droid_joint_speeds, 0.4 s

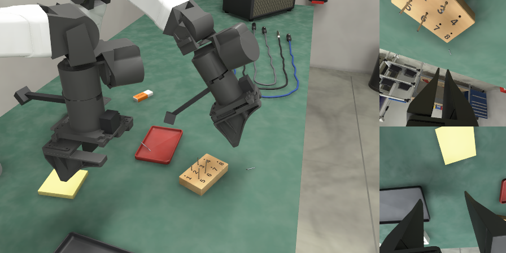R joints 52 32 65 84 92 46, 270 13 114, 2 -3 -100, -10 99 -3, 75. L joints 10 19 95 32 97 20, 510 225 82, 57 3 -82, -18 98 -9, 13. Camera 632 -357 523, -29 77 -57, 93 36 1

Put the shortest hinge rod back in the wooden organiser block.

[0.00, 0.00, 0.00, 0.00, 0.00, 0.00, 0.00, -0.11, 0.70, -1.00, 0.78, 0.07, 0.45, 0.83]
